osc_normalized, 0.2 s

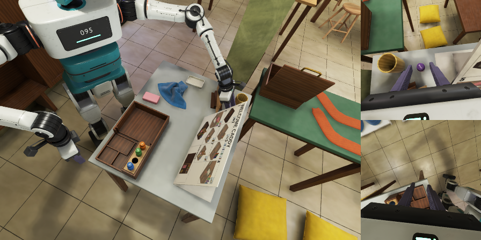R 479 -260 154, 0 0 -100, -100 -1 0, 42. L 647 502 83, 41 24 -88, 51 -86 0, 60. Base. Camera 897 -152 935, -36 37 -86, 59 80 10

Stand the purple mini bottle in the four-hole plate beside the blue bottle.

[0.000, 0.000, 0.000, 0.000, 0.000, 0.000, 0.35, 0.000, 0.000, -0.039, -0.002, 0.015, 0.002, 0.07, 0.000, 0.000, 0.000]
